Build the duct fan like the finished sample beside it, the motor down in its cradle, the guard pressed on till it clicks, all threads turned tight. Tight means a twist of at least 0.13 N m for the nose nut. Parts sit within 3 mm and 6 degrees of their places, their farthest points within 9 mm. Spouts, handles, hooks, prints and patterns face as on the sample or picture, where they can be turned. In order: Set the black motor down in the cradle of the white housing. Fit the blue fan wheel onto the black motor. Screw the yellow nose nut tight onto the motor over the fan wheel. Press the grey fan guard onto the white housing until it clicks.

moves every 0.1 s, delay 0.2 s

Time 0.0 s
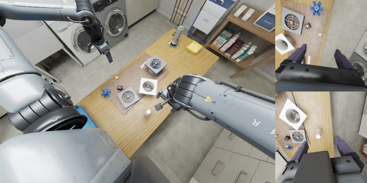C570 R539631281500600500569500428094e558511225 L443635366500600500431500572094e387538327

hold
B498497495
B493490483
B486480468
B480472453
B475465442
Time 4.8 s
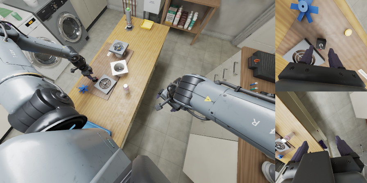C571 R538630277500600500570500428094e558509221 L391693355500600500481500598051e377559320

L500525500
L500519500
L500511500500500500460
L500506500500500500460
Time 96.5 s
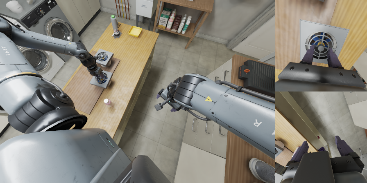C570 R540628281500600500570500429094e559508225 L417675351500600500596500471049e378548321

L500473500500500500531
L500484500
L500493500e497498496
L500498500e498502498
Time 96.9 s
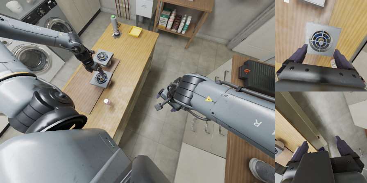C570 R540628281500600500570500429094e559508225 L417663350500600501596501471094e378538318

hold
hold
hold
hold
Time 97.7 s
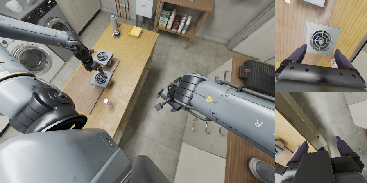C570 R540628281500600500570500429094e559508224 L417662351500600501596501471094e378538317

hold
hold
hold
hold
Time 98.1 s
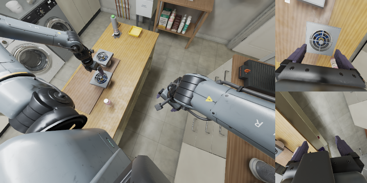C570 R540628281500600500570500429094e559508224 L417662351500600501596501471094e378538317

done
